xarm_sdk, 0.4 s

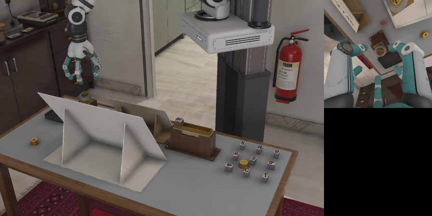R 615 3 222, -1 -3 -100, 74 -67 1, 90, tips 0 -53 147, 50 -16 147, 31 43 147, -31 43 147, -50 -16 146. Base. Camera 738 1524 880, -25 -84 -48, -95 30 -3
arm.set_servo_cartesian([614.6, 3.0, 221.5, 179.3, 1.9, 47.9])
arm.set_gripper_position(484)
arm.move_thumb(0.0, -53.1, 146.8)
arm.move_index(50.3, -16.3, 146.6)
arm.move_middle(31.3, 42.8, 146.7)
arm.move_ring(-31.3, 42.8, 146.7)
arm.move_little(-50.2, -16.3, 146.4)
base.move(0.0, 0.0, 0.0)

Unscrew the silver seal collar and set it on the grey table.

arm.set_servo_cartesian([619.3, 10.4, 218.5, 180.3, 0.2, 40.9])
arm.set_gripper_position(486)
arm.move_thumb(0.0, -53.0, 146.8)
arm.move_index(49.9, -16.5, 146.8)
arm.move_middle(31.5, 43.1, 146.8)
arm.move_ring(-31.5, 43.1, 146.8)
arm.move_little(-49.9, -16.5, 146.8)
base.move(-0.1, 0.0, 0.0)
